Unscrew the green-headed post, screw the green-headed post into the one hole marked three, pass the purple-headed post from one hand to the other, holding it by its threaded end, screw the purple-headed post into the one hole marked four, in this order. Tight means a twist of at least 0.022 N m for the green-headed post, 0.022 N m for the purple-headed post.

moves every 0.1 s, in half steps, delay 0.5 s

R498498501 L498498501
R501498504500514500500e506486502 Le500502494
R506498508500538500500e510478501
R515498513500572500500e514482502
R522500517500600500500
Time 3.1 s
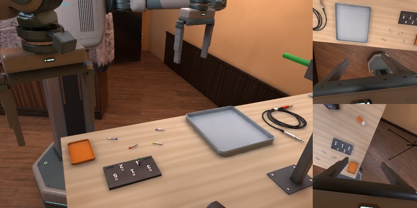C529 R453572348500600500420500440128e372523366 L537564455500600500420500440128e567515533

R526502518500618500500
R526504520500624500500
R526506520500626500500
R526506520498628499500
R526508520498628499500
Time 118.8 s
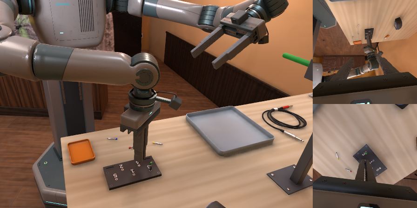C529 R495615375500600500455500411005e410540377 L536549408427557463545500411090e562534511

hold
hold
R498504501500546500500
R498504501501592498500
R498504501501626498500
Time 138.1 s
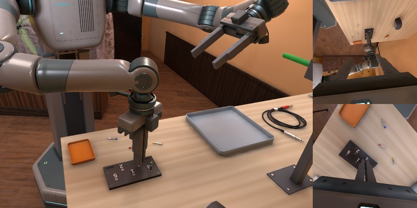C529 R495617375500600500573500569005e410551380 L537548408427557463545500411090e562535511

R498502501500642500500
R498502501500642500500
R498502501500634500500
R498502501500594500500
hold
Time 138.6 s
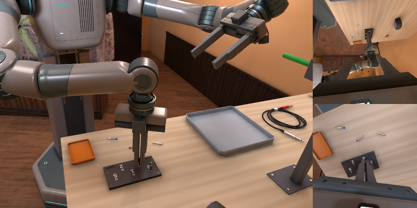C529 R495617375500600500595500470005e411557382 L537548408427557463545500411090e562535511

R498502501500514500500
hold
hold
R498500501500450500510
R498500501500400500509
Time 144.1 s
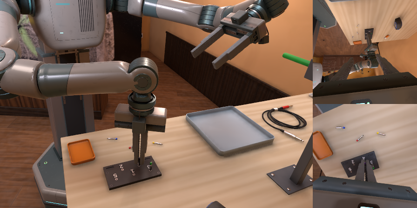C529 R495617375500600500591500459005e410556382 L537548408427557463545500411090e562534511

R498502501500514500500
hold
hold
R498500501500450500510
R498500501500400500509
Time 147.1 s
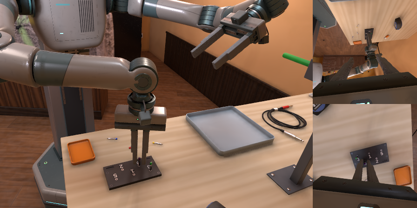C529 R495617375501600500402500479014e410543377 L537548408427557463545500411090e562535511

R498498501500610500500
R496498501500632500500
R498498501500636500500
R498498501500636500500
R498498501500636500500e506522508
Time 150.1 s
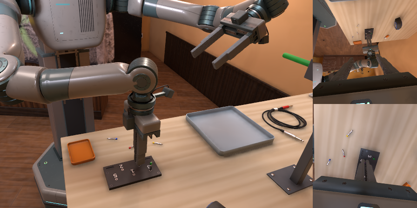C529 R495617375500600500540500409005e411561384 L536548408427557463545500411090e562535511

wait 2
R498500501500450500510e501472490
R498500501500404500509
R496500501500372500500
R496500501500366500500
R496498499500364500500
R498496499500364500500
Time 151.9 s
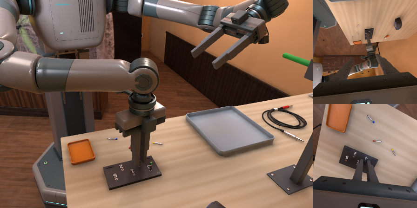C529 R495617375500600500564500577014e410548379 L536548408427557463545500411090e562535511

R498498501502364501500
R498498501502364501500
R498496501500364500500
R498498501500364500500
R498498501500362500500
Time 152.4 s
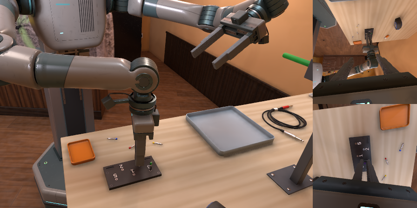C529 R495617375500600499465501594014e410544378 L536548408427557463545500411090e562535511

R498498499500362500500
R498498499500364500500
R498498501500364500500
R498498501502370501500
R496498501500440500500e505512504
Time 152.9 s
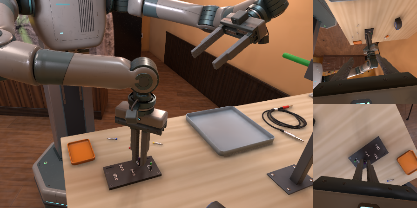C529 R495617375500600499401500515014e410542377 L536548408427557463545500411090e562535511

R496498501500530500486
R496498501500600500500
R498498499500630500500
R498498499500636500500
R498498499500638500500
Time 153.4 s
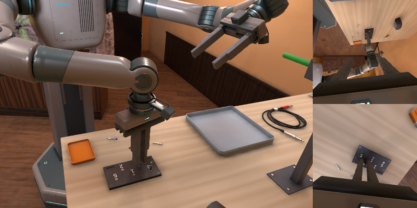C529 R495617375500600500436500423014e410540377 L536548408427557463545500411090e562535511

R498498499500636500500e504520507
R498500499498636499500
R498500501498636499500
R498500501498636499500
R498502501500636500500
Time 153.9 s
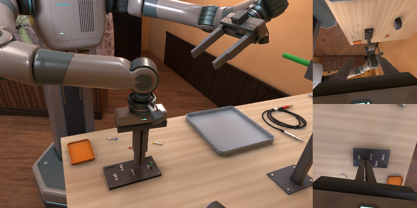C529 R495617375500600500400500501005e410543378 L537548408427557463545500411090e562535511

R496502501500636500500
R496502501500638500500
R496502501500638500500
R496502501500636500500
R498502501500636500500e509526511
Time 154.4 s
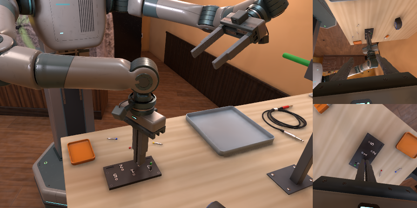C529 R495617375500600500443500582005e410547379 L536548408427557463545500411090e562535511

R498502501500636500500
R498502501500636500500
R498502501500636500500
R498502501500636500500
R498502501500636500500
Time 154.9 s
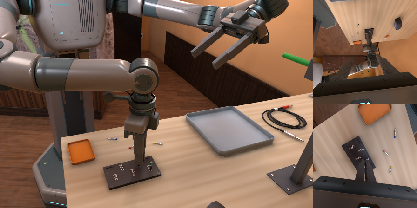C529 R495617375500600500544500590005e410550380 L537548408427557463545500411090e562535511

R498502501500638500500
R498502501500642500500
R498502501500644500500e510532517
R498502501500640500500
R498502501500602500500
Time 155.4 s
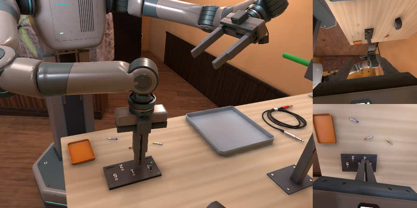C529 R495617375500600500600500506005e410555381 L536548408427557463545500411090e562535511

R498502501500554500500
R498502501500518500500
hold
hold
R498502501500450500510
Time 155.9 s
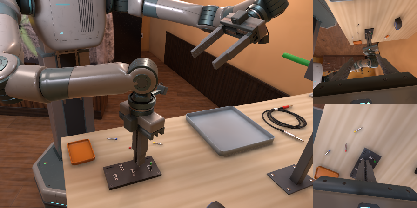C529 R495617375500600500552500415005e411561384 L536548408427557463545500411090e562535511

R498500501500400500509
R498498501501366498500
R498494501501358498500
R498496501500360500500
R498496499500362500500
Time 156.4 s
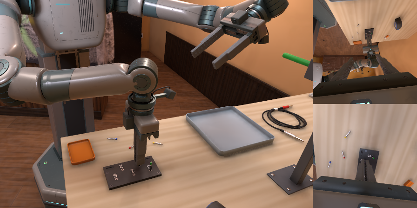C529 R495617375500600500540500408006e411561384 L536548408427557463545500411090e562535511

R498498501500362500500
R496498501500364500500
R498496501501364498500
R498496501502364501500
R498496499500364500500
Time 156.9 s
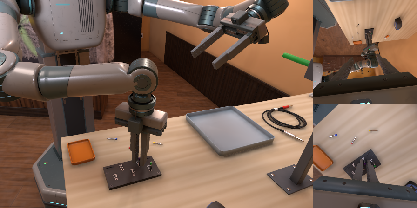C529 R495617375500600500599500485014e411555381 L536548408427557463545500411090e562535511

R498498501500364500500
R498498501501364498500
R498496501502362501500e502492501
R496498499502362501500
R498500499500364500500
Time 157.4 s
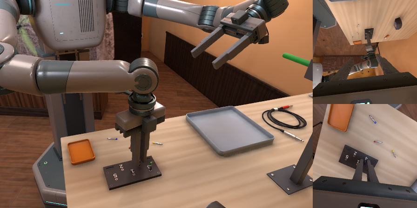C529 R495617375499600500561501579014e410550380 L536548408427557463545500411090e562535511

R498498499500364500500
R498498501500364500500
R498496501500364500500
R498498501500364500500
R498498501500364500500
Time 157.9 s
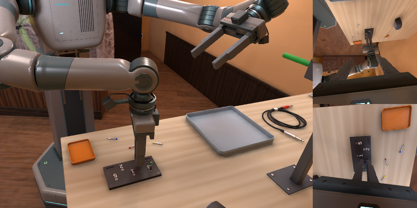C529 R495617375500600500451500587014e410547379 L536548408427557463545500411090e562535511

R496498499500364500500
R496496499502364501500
R498498501502364501500
R498498501500378500500
R498498501500456500500
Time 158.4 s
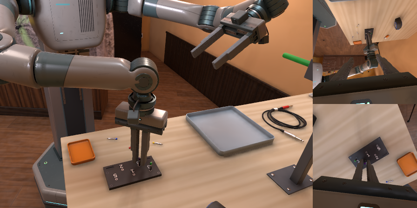C529 R495617375500600499401500511014e410544378 L536548408427557463545500411090e562535511

R496498501500546500486
R498498501500610500500
R498498501500632500500
R498498501500636500500
R498498501500636500500
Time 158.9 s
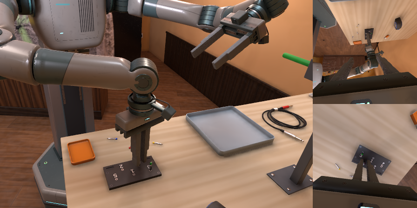C529 R495617375500600500437500423014e410541377 L536549408427557463545500411090e562535511

R498500501500638500500e504522507
R498500501500638500500
R498502501500636500500
R498504501500636500500
R498504501498636499500
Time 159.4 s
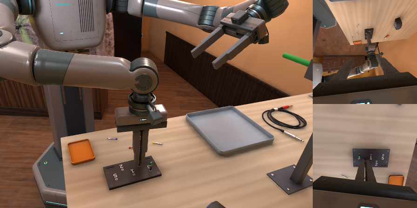C529 R495617375500600500400500495005e410543378 L537549408427557463545500411090e562535511

R498504501498636499500
R498504501500636500500
R498504501501636498500
R498504501500638500500
R498504501500638500500
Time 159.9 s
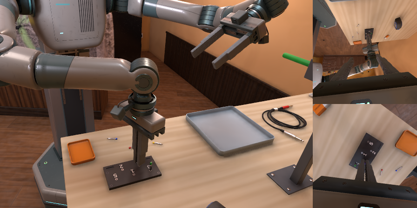C529 R495617375499600500447500585005e410547379 L536548408427557463545500411090e562535511

R498504501500638500500e507528512
R498504501500636500500
R496504501500636500500
R498504501500636500500
R497504503500638500500
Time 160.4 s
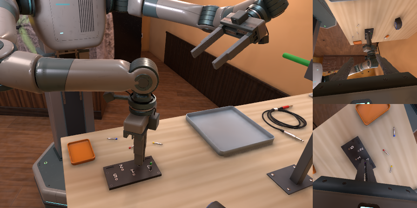C529 R495617375500600500548500588005e410550380 L536548408427557463545500411090e562535511

R498504501500638500500
R498502501500638500500
R498502501500638500500
R498502501500636500500
R498502501500598500500
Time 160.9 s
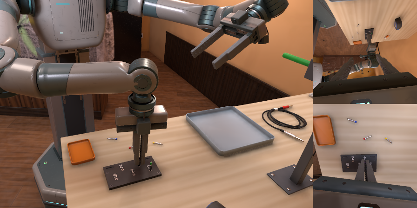C529 R495617375500600500600500502005e410556381 L536548408427557463545500411090e562534511

R498502501500552500500
hold
hold
hold
R498498501
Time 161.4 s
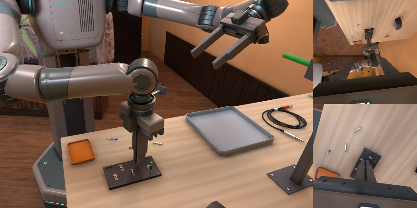C529 R495617375500600500551500414005e411561384 L536548408427557463545500411090e562534511

hold
hold
hold
R498498501500500500519
hold
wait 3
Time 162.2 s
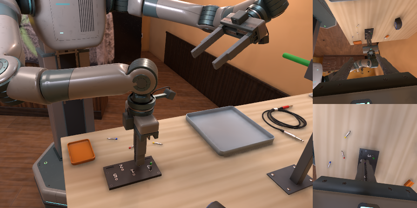C529 R495617375500600500539500408005e411561384 L537549408427557463545500411090e562534511

R496484501
R496462501
R491432502
R485406502500500500540
R472392504500498500540
R459390505500500500540e472428465
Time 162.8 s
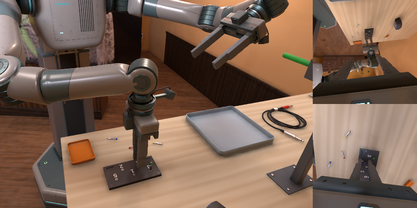C529 R495617375500600500539500408024e411561384 L537548408427557463545500411090e562534511

R450406507500500500523e461420460
R450426507e457424463
R463456506e471452477
Re488476490
hold
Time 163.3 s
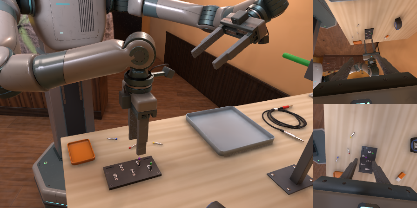C529 R491598375500600500539500408066e408551379 L537548408427557463545500411090e562534511

R498498501
hold
hold
hold
hold
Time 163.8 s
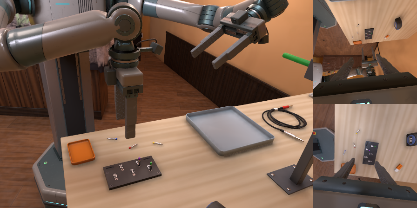C529 R485588376500600500539500408080e402541374 L536548408427557463545500411090e562534511

hold
hold
hold
hold
hold
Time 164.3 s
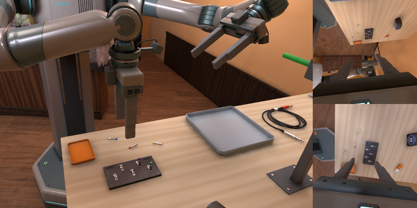C529 R485588376500600500539500408080e402541374 L536548408427557463545500411090e562534511

hold
hold
hold
hold
hold
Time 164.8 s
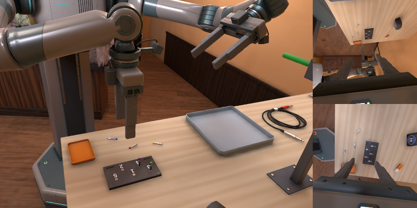C529 R485588376500600500539500408080e402541374 L536548408427557463545500411090e562534511

done
